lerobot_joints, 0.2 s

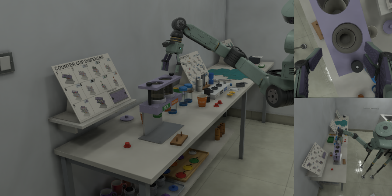R joints 39 108 -62 69 -73 109 -30, 796 24 350, 9 25 -96, 94 -34 0, 84. Torso joints 608. Base. Camera 47 1440 682, 52 -80 -29, -85 -53 -4
{"j1.pos": 39.1, "j2.pos": 107.8, "j3.pos": -61.9, "j4.pos": 68.5, "j5.pos": -73.0, "j6.pos": 108.7, "j7.pos": -30.3, "grip.pos": 70, "t1.pos": 608.0, "forward.pos": 0.0, "left.pos": 0.0, "turn_left.pos": 0.0}

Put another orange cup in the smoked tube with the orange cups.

{"j1.pos": 45.9, "j2.pos": 109.7, "j3.pos": -62.5, "j4.pos": 74.1, "j5.pos": -68.8, "j6.pos": 110.2, "j7.pos": -31.2, "grip.pos": 75, "t1.pos": 606.9, "forward.pos": 0.3, "left.pos": 0.0, "turn_left.pos": 0.0}
